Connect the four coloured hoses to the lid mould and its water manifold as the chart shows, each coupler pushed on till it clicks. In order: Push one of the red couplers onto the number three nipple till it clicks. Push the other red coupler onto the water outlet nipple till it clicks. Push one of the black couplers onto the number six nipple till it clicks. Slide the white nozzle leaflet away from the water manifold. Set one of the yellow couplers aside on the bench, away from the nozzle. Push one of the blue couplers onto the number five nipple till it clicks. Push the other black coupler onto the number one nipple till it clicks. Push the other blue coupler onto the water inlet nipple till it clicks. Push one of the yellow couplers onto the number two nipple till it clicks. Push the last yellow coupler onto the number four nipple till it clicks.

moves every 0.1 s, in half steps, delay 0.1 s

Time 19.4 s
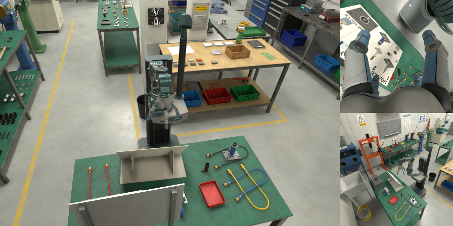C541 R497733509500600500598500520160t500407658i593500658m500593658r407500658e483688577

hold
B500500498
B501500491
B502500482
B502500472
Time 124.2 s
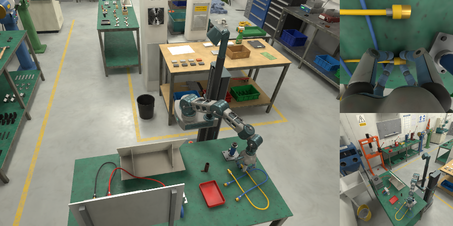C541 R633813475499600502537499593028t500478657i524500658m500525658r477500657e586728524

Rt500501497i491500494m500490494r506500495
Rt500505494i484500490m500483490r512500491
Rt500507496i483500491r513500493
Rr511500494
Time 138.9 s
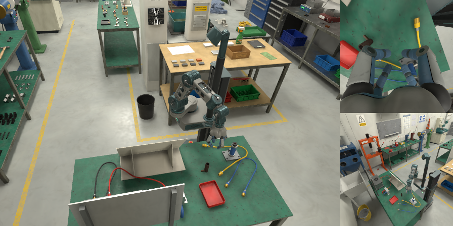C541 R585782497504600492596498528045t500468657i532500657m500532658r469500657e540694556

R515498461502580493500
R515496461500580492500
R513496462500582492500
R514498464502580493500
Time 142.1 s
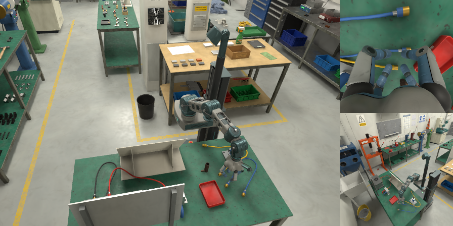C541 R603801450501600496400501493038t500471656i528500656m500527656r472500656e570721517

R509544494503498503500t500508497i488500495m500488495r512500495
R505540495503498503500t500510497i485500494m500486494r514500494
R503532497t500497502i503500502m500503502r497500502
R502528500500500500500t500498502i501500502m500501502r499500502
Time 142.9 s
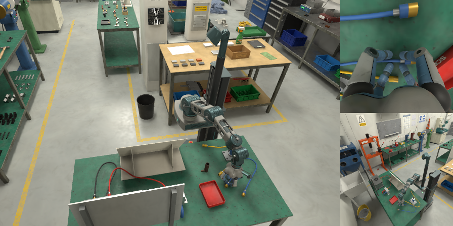C541 R605813449499600499400499491032t500474657i525500657m500525657r475500657e575731513

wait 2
Rt500511500i488500500m500489500r511500500
Rt500504499i492500497m500493498r506500498
Rt500510496i483500493m500484493r515500494
Rt500513493i478500488m500478488r521500489
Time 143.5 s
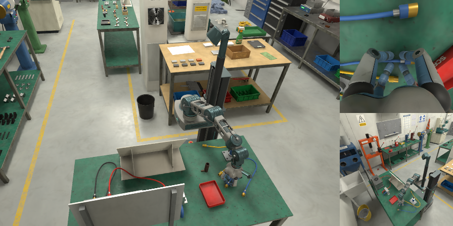C541 R605813449499600499400499491022t500480657i521500658m500521657r479500657e574731513

Ri480500490m500480490
R500500502
hold
hold
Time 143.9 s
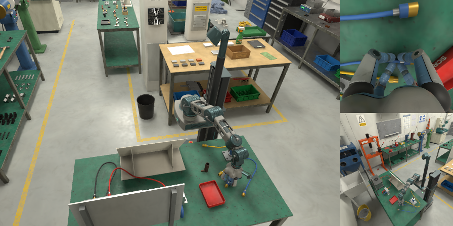C541 R605814449499600499400499491015t500483655i518500656m500517655r485500654e574731513

hold
hold
R500494500
R500486500
R500472500
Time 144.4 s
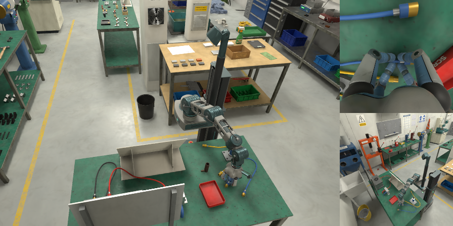C541 R605813449499600499400499491015t500483655i518500656m500517656r485500654e575731513

R501462498498498499500
R507448494491494496500
R512436491486490495500
R519428485480484493500
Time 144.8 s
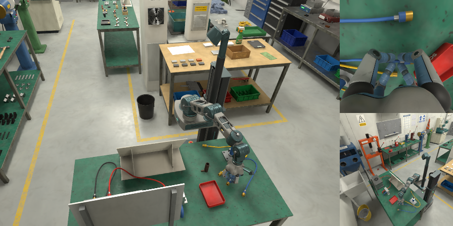C541 R606804448501600494401500488015t500483655i518500656m500517656r485500654e574726515

R523426478475480492500
R525424475469478491500
R529422474465476492500
R530418478465476492500e479466534
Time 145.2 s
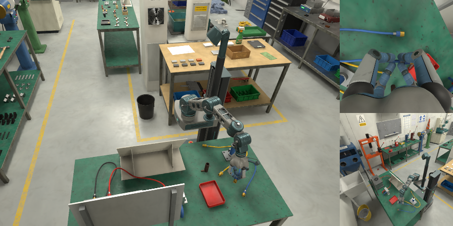C541 R611788443509597475404502473015t500483655i518500656m500517656r485500654e571717520

R530414480466474494500
R527408485464474496500t500509496
R529404491465474498500
R528400495465474500500
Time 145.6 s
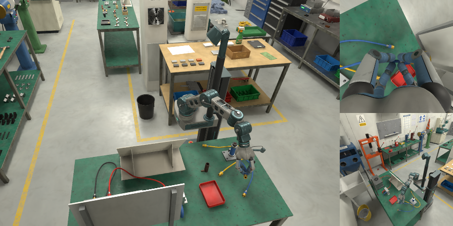C541 R618769438519587454410496456015t500484655i518500656m500517656r485500654e567710528

R526398498465474500500r515500492
R526398498464474503500
R524398498464476505500
R525396500464478505500
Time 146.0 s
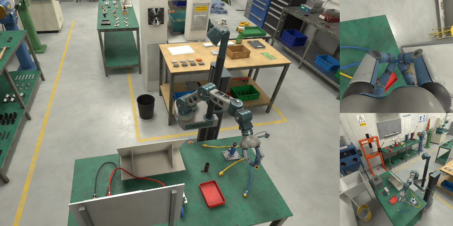C541 R623747437528573438421481442015t500484655i517500656m500517656r485500654e564703536

R523392501462480505500
R517390502464484503500
R512386507466488502500
R505382511467490500500
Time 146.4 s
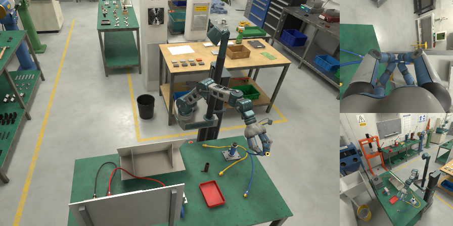C541 R628724437535556425430463439015t500484655i517500656m500517656r485500654e562699541

R501378512467492498500
R497378511468494497500
R499378515468496497500
R498378517470498495500
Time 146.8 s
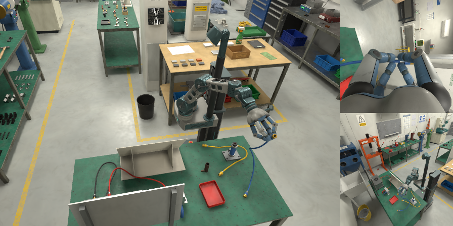C541 R628698439540537416433450446015t500484655i517500656m500517656r485500654e559695547

R497378521472496494500
R494378524472498494500
R494380526473498492500
R496382534477498489500
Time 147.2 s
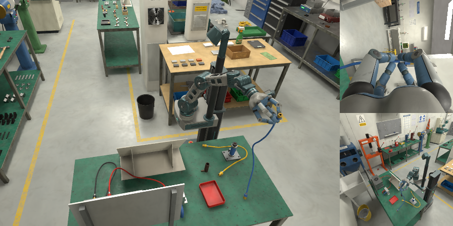C541 R627671444543517411432442456015t500484655i517500656m500517656r485500654e559693550

R494380536478498487500
R494382536480498486500
R496386536481498488500
R497402532481500490500
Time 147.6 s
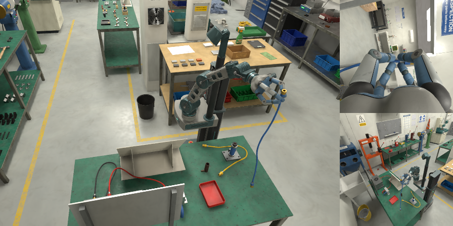C541 R626646451545500411427442463015t500484655i517500656m500517656r485500654e562692552

R498418525484500492500
R496442517490500492500
R498464511493500496500
R499484504
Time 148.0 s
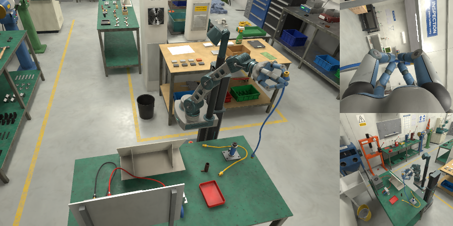C541 R626630456545489411424443468015t500484655i517500656m500517656r485500654e569692550

R500494502
hold
hold
hold
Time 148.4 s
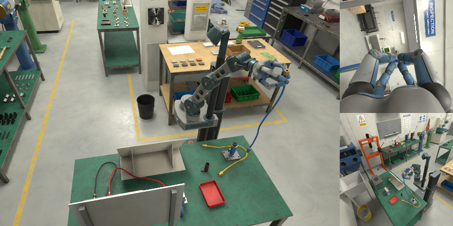C541 R626629456545488412424443469015t500484655i517500656m500517656r485500654e570692550

R498498500
hold
hold
hold
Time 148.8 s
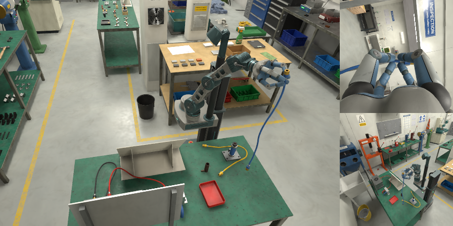C541 R626629456545488412424443469015t500484655i517500656m500517656r485500654e570692550

hold
hold
hold
hold
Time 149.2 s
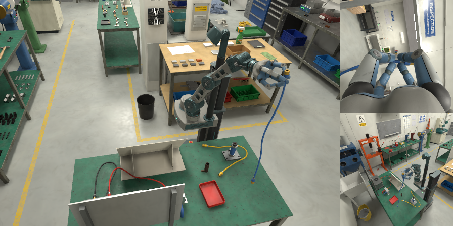C541 R626629456545488412424443469015t500484655i517500656m500517656r485500654e570692550

hold
hold
hold
hold
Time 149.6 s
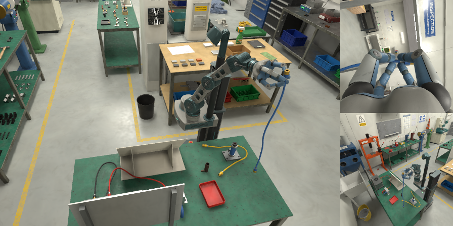C541 R626629456545488412424443469015t500484655i517500656m500517656r485500654e570692550

hold
hold
hold
hold
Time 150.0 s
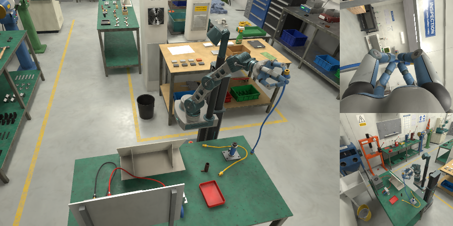C541 R626629456545488412424443469015t500484655i517500656m500517656r485500654e570692550

hold
hold
hold
hold
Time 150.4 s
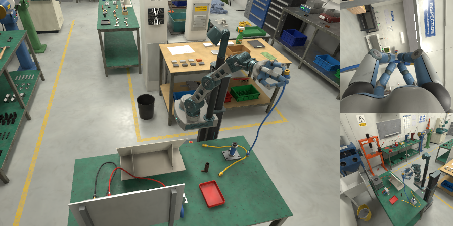C541 R626629456545488412424443469015t500484655i517500656m500517656r485500654e570692550

hold
hold
hold
hold
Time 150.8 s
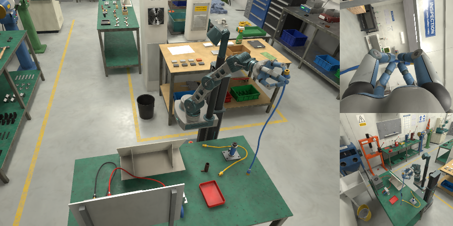C541 R626629456545488412424443469015t500484655i517500656m500517656r485500654e570692550

hold
hold
hold
hold
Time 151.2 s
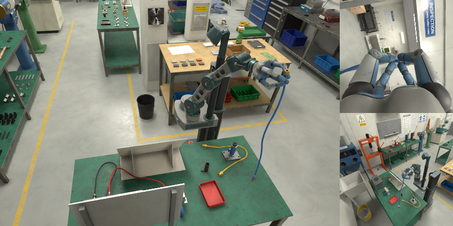C541 R626629456545488412424443469015t500484655i517500656m500517656r485500654e570692550

B502500500
B504500500
B506500500
B507500500
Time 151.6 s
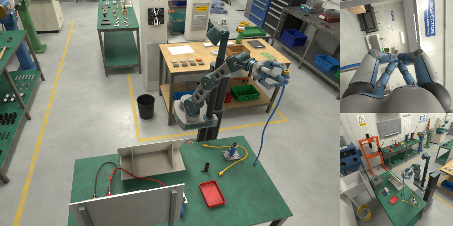C541 R625629456545488412424443469015t500484655i517500656m500517656r485500654e569692550

B508500500
B509500500
B509500500
B510500500
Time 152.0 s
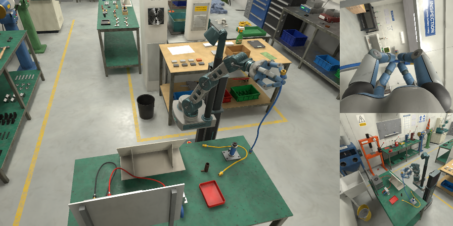C541 R621629455545488412424443469015t500484655i517500656m500517656r485500654e566692549

B510500500
B510500500
B510500500
B509500500
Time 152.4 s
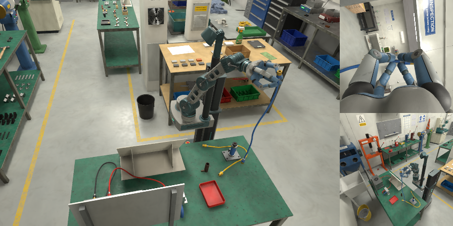C541 R617629454545488412424443469015t500484655i517500656m500517656r485500654e562692548

B508500500
B507500500
B506500500
B505500500
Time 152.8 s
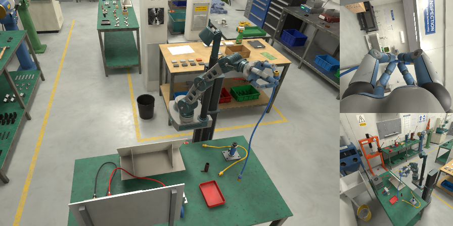C541 R613629453545488412424443469015t500484655i517500656m500517656r485500654e558692547

B503500500
hold
B501500500
B502500500
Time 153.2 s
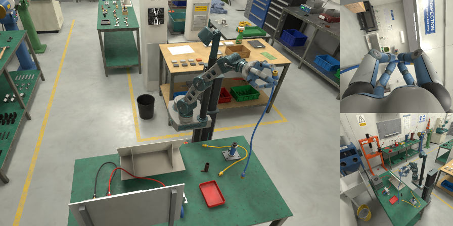C541 R612629453545488412424443469015t500484655i517500656m500517656r485500654e557692547

B503500500
B505500500
B506500500
B507500500
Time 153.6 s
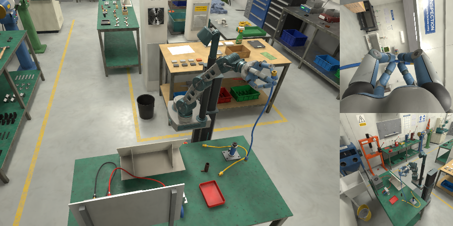C541 R611629453545488412424443469015t500484655i517500656m500517656r485500654e555692547

B508500500
B509500500
B510500500
B510500500
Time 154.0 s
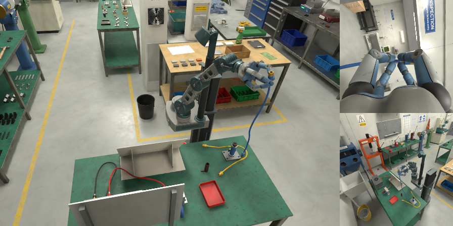C541 R607629452545488412424443469015t500484655i517500656m500517656r485500654e552692546

B510500500
B510500500
B510500500
B509500500
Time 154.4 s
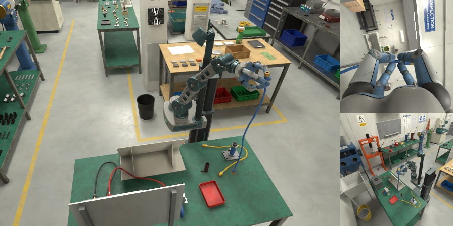C541 R603629451545488412424443469015t500484655i517500656m500517656r485500654e548692545

B507500500
B506500500
B506500500
B504500500
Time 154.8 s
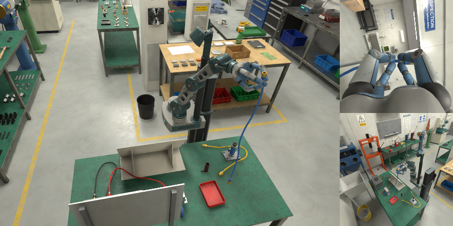C541 R600629450545488412424443469015t500484655i517500656m500517656r485500654e544692544

B502500500
hold
B501500500
B503500500
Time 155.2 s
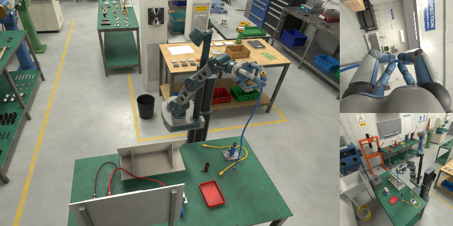C541 R599629450545488412424443469015t500484655i517500656m500517656r485500654e543692544

B504500500
B505500500
B507500500
B508500500
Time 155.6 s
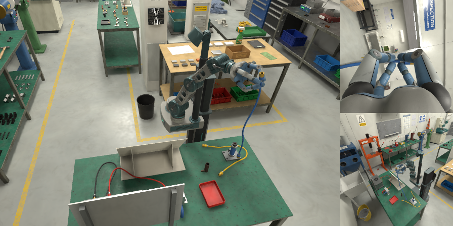C541 R597629450545488412424443469015t500484655i517500656m500517656r485500654e542692544

B509500500
B509500499
B510500500
B510500500
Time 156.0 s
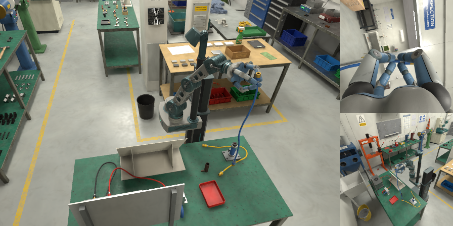C541 R593629449545488412424443469015t500484655i517500656m500517656r485500654e538692543

B510500500
B510500500
B509500500
B508500500
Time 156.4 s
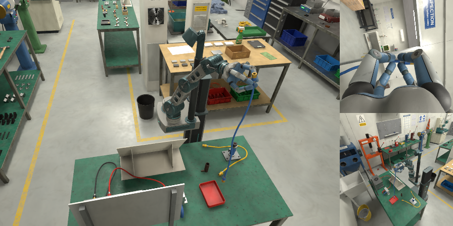C541 R588629448545488412424443469015t500484655i517500656m500517656r485500654e533692542

B507500500
B506500500
B505500500
hold
